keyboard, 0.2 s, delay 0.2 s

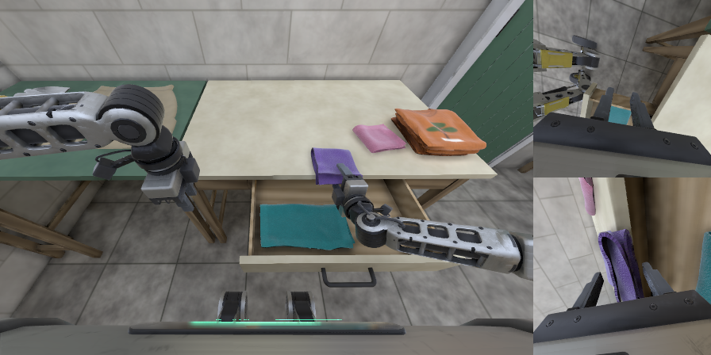R 231 448 351, -1 31 95, 4 95 -31, 69. L -173 343 207, 0 100 0, -8 0 100, 30. Base. Head 0 52. Camera 1238, 0 79 62, 100 0 0

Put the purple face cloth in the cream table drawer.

-
